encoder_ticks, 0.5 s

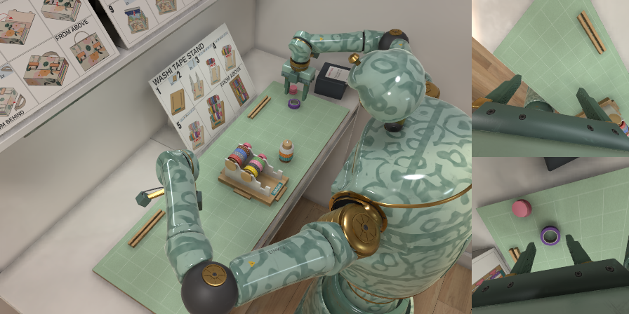R joints 94 68 -90 94 -124 101 -94, 504 -417 68, 0 0 -100, -100 1 0, 60. L joints 133 64 -118 116 -110 104 -131, 448 320 177, -1 0 -100, 57 -82 -1, 110. Torso joints 252. Base. Camera 36 753 1048, 36 -58 -73, -85 -53 0
3116,2819,1026,3119,635,3192,980,60,3563,2781,709,3364,795,3231,563,110,252,0,0,2048

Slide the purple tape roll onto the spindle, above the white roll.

3088,2813,1026,3112,636,3158,995,60,3563,2780,709,3363,795,3230,563,110,252,0,0,2048
